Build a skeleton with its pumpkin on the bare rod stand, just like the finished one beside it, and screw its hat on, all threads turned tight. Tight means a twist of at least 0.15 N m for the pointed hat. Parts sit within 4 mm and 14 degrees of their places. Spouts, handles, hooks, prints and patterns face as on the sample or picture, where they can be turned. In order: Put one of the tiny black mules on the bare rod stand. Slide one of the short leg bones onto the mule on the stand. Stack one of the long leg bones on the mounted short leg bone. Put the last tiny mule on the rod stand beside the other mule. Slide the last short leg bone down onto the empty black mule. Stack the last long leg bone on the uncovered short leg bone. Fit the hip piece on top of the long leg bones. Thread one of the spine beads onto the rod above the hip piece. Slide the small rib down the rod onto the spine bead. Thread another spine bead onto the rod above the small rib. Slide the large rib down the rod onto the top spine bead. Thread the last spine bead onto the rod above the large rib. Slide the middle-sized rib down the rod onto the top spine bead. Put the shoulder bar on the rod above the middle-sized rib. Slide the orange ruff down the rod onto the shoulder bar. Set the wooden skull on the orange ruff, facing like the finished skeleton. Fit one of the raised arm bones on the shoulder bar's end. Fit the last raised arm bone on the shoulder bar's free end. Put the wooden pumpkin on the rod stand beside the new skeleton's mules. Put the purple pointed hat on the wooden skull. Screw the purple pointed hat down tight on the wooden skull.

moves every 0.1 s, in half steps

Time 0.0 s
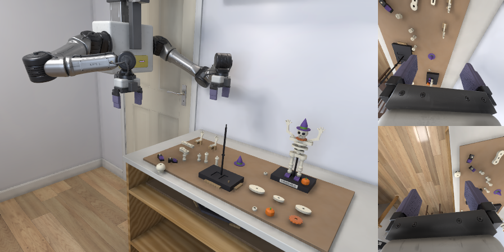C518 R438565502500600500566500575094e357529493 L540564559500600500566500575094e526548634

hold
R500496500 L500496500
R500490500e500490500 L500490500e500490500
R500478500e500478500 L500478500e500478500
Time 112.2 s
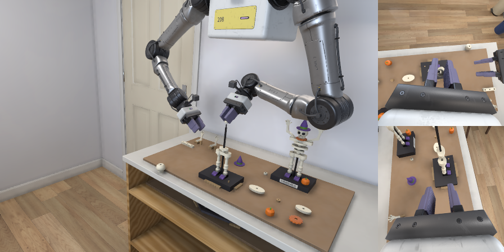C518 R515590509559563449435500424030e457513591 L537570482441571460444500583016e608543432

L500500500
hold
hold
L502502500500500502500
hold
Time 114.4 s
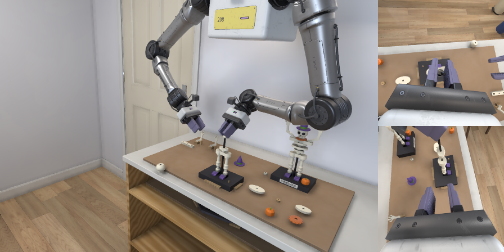C518 R515590509559563449435500424030e457513591 L537585482441570460444500583016e606543431

L500554502
L500536502
L500520500
hold
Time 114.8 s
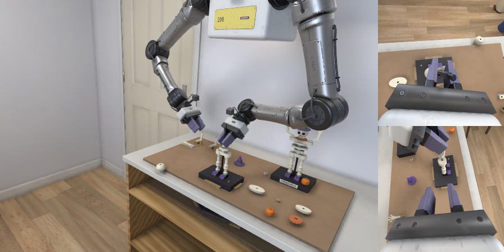C518 R515590509559563449435500424030e457513591 L537596483441570460444499583016e605544433

hold
L500500500
hold
L500500500498500500512
hold
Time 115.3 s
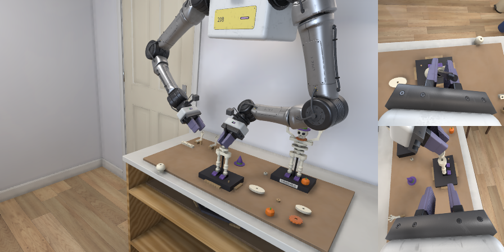C518 R515590509559563449435500424030e457513591 L537596483441570460444499583016e605544433

L500500500500500500500
hold
hold
hold
L502498502
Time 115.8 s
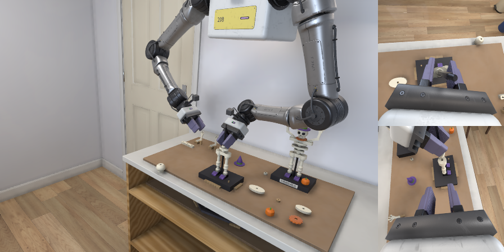C518 R515590509559563449435500424030e457513591 L537596483441570460444500583028e605544433

L513490509
L524480515
L530482515500506500500
L529490509500512500500
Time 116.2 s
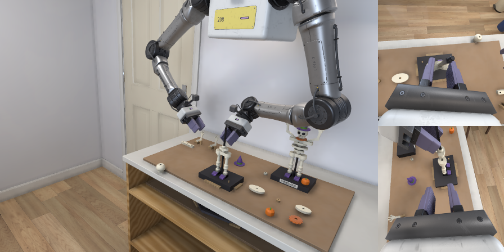C518 R515590509559563449435500424030e457513591 L542593485440570461446500584028e608543433

L530502499500518500500
L529516491500522500524e505490457
L526526483500528500500
L522532479500534500500
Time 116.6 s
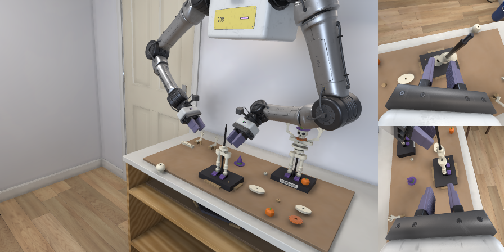C518 R515590509559563449435500424030e457513591 L547595484435570470457500590028e610541425

L524534479500538500500
L522534479500538498500
L520532480500538498500
L518530484500538500500
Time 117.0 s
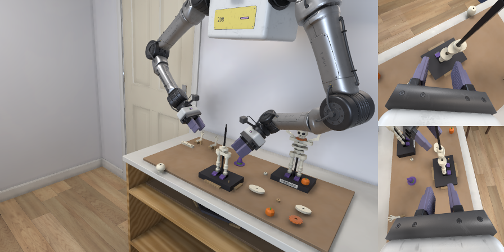C518 R515590509559563449435500424030e457513591 L552602480430570488484500599050e609537413

L520530484500538500500
L522530483500536500500
L520528482500536500500
L522528483500538498500
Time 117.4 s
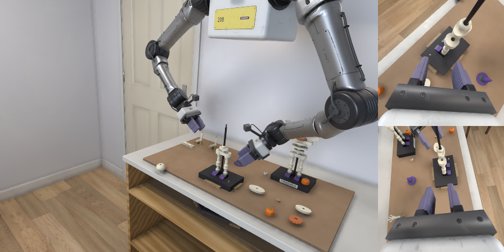C518 R515590509559563449435500424030e457513591 L557610476429570511516500599052e607534404

L524530481500538498500e478486462
L524532483502538500500
L526532481500538500500
L530532479500536500500
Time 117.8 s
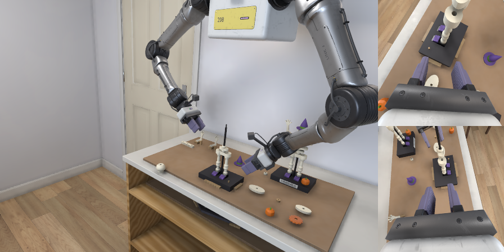C518 R515590509559563449435500424030e457513591 L562616472436570530543500590052e603531396

L530534479500536500500
L532536478500532498500
L528530481500524498500
L522522483500518500500
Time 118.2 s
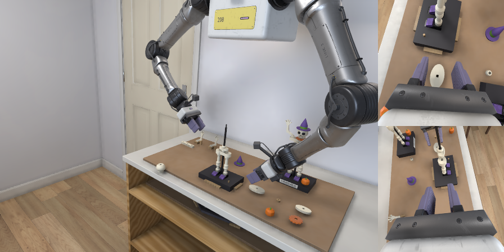C518 R515590509559563449435500424030e457513591 L569624467445571544563500578052e600529393

L511512491
L504504498
hold
hold
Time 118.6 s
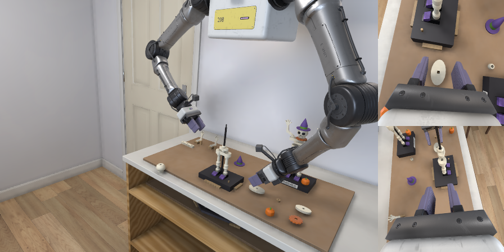C518 R515590509559563449435500424030e457513591 L571625466447571547566500575052e599529393

hold
hold
hold
L498500502
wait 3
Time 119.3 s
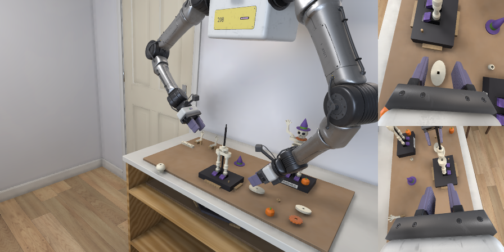C518 R515590509559563449435500424030e457513591 L570625466447571546566500575052e599529393

L502512498
L502524498
L502528498
L500528500
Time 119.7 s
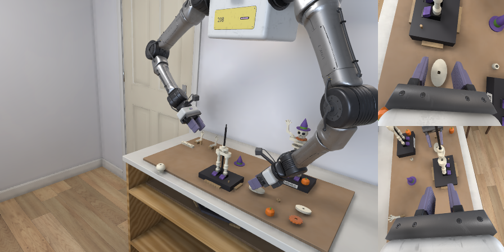C518 R515590509559563449435500424030e457513591 L571628466446570547566500575052e598531395

L500524500
L500518500
hold
hold
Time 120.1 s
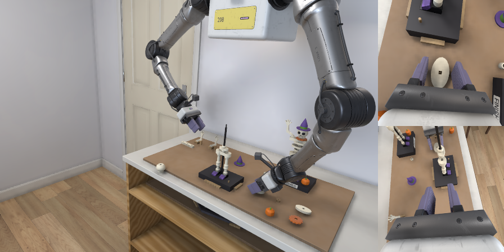C518 R515590509559563449435500424030e457513591 L571633466446571546566500575052e597533398

L500500502
L500500502500500500460
L500500500500500500460
L500500498500500500460
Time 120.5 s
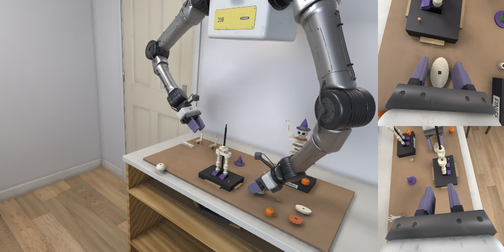C518 R515590509559563449435500424030e457513591 L571633466447571546566500575052e597533398

hold
L500500500
L500500500500500500460
L500500500500500500490
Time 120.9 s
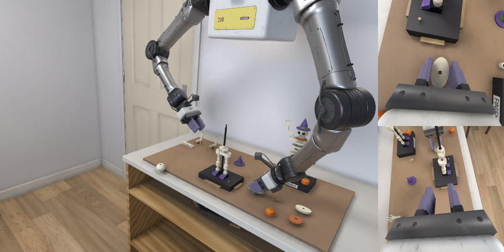C518 R515590509559563449435500424030e457513591 L571633466447571546566500575036e597533398

L500500500500500500490
L500500500500500500490
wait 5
R518508498 L500482502
R538518496 L498462502e509480475
R563528491 L496438502e516470462
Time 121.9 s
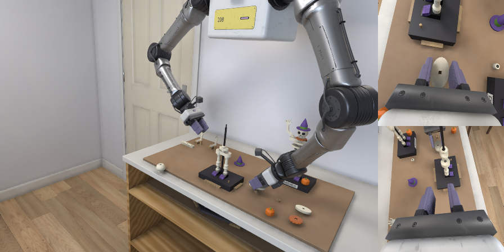C518 R519592509559563449435500424030e460516590 L571629466447571546566500575036e598531395

R577534487502500502503 L489416505e521462455
R591540488 L483404510e517458454
R595544487502500504500 L479400512e507460457
R595544487502500504500 L474400515e498466462
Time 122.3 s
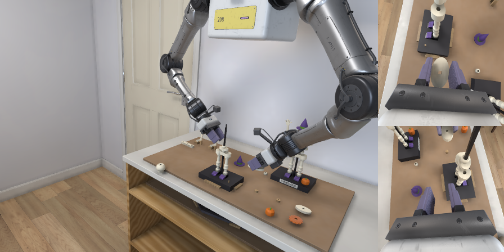C518 R538600506558564450435500424033e476528589 L567609468447571546566500575036e601523386

R597542487504502504500 L474400517e490470465
R595542487504502504500 L470402520
R595542489504500504500 L466404522
R595542487503500506500 L459408525
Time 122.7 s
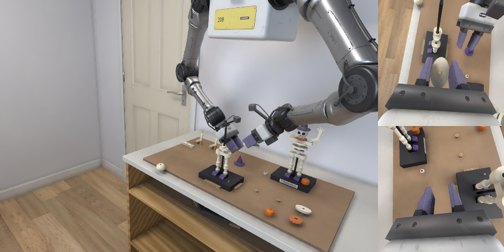C518 R559610503556567452435500424033e498537586 L561588472447571546566500575036e598517379

R595542487502500504500 L451414528
R595542487502500504500e589520466 L442424535
R593544487502500504500 L432438542
R591540488504500502500 L433462544
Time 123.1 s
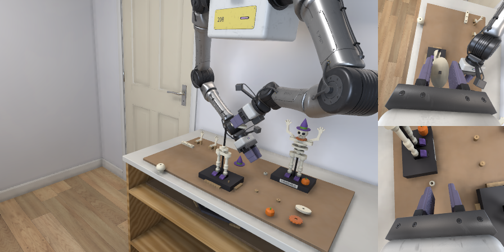C518 R580619500554569452434500424033e518542579 L548571479447571546566500575036e586520379

R583536491504500502500 L440484541
R563528491 L453502531
R542518495500500502500 L470512523
R518508496 L483510512
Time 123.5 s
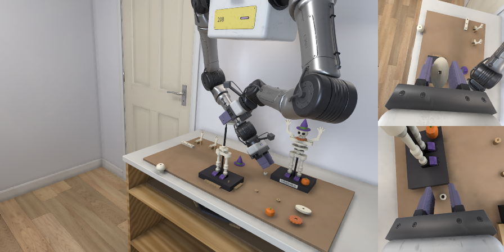C518 R595626498553571453434500425033e532543572 L538571487447571547566500575036e575525385

R506502499 L494504505
hold
hold
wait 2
R498500500
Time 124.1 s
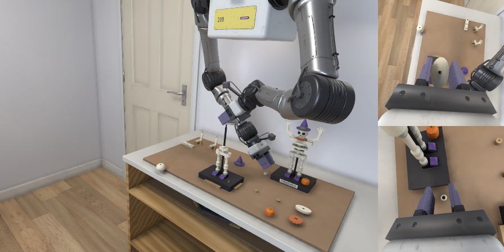C518 R595626498553571453434500425033e533542571 L537571487447571547566500575036e575526386

L502500498
hold
R500500500
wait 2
L500502500
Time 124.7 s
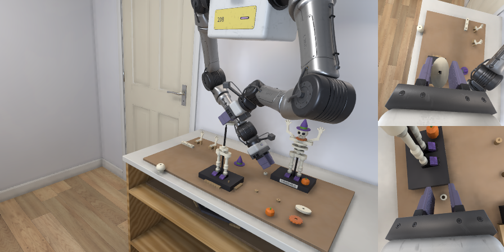C518 R595626498553571453434500425033e533543572 L538571487447571547566500575036e575525385

L500502500502500500500
L500504500
L500508500
L500510500
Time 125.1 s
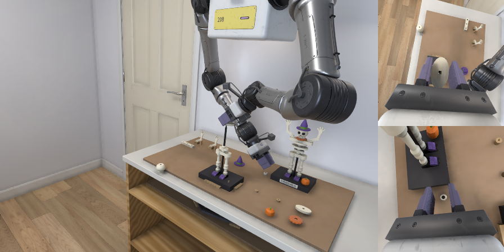C518 R595626498553571453434500425033e533543572 L538572486447570547566500575036e575525385

L500512500
L500512500
L500512500e494502503
L500510500
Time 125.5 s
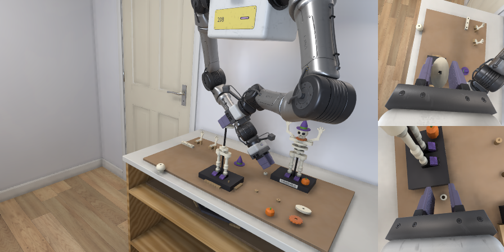C518 R595626498553571453434500425033e533543572 L538575486447570547566499575036e575526386

L500510500
L500510500
L500506500
hold
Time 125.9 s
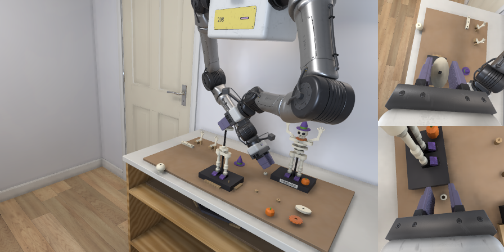C518 R595626498553571453434500425033e533543572 L538577486447570547566500575036e575526386

hold
L500516500
L500536500
L500556502
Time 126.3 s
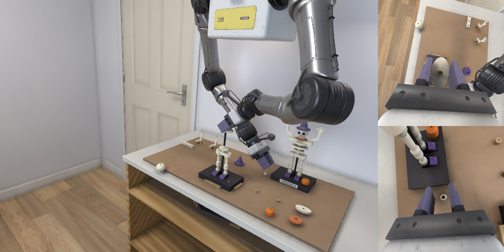C518 R595626498553571453434500425033e533543572 L537579486447570547566499575036e576527387

L500566500
L500562500
L500548500
L500530500
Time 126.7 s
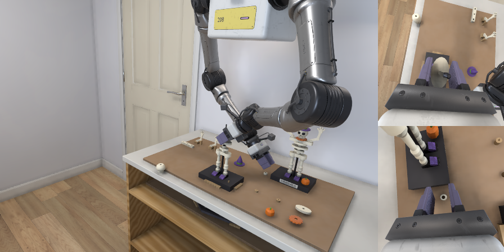C518 R595626498553571454434500425033e533543572 L537592487447570547566500575036e577530391

L502516500
L500508500
L500502500
L500500500
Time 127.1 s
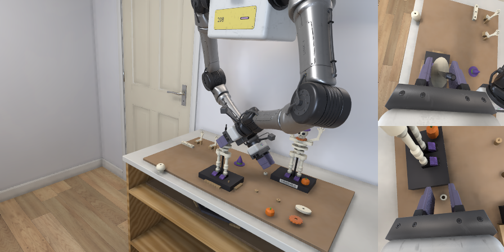C518 R595626498553571453434500425033e533543572 L538595487447570547566500575036e578531391

hold
L500500500500500502512
hold
hold
